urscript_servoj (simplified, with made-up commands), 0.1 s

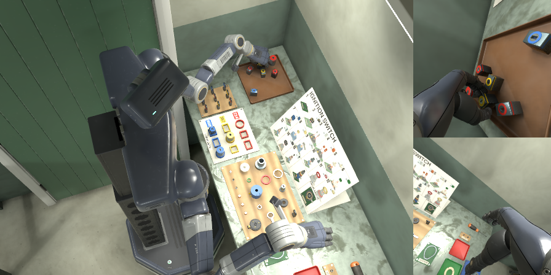R joints 92 80 -47 103 85 -97 5, 381 -445 445, 0 0 -100, 100 0 0, 96, tips 15 -12 123, 21 106 124, 4 106 125, -13 107 122, -28 104 102. L joints 27 36 15 48 27 -56 -93, 593 450 40, 22 31 -93, -82 57 0, 29, tips 15 -23 125, 24 -67 126, 6 -68 126, -10 -40 66, -22 -39 60. Torso joints 708. Base. Camera 23 -690 1838, 11 42 -90, 96 -29 -2
right: servoj([1.6124, 1.4010, -0.8159, 1.7954, 1.4868, -1.6982, 0.0786])
right: rq_move(0)
right: set_thumb([0.015, -0.012, 0.123])
right: set_index([0.021, 0.106, 0.124])
right: set_middle([0.004, 0.106, 0.125])
right: set_ring([-0.013, 0.107, 0.122])
right: set_little([-0.028, 0.104, 0.102])
left: servoj([0.4640, 0.6238, 0.2577, 0.8449, 0.4700, -0.9847, -1.6206])
left: rq_move(177)
left: set_thumb([0.015, -0.023, 0.125])
left: set_index([0.024, -0.067, 0.126])
left: set_middle([0.006, -0.068, 0.126])
left: set_ring([-0.010, -0.040, 0.066])
left: set_little([-0.022, -0.039, 0.060])
set_torso([0.708])
set_base([0.000, 0.000, 0.0000])

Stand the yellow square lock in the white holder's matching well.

left: servoj([0.4655, 0.6235, 0.2586, 0.8357, 0.4734, -0.9777, -1.6281])
left: rq_move(203)
left: set_thumb([0.015, -0.028, 0.125])
left: set_index([0.024, -0.061, 0.126])
left: set_middle([0.006, -0.062, 0.126])
left: set_ring([-0.010, -0.041, 0.066])
left: set_little([-0.021, -0.039, 0.060])
set_base([0.000, 0.000, -0.0001])
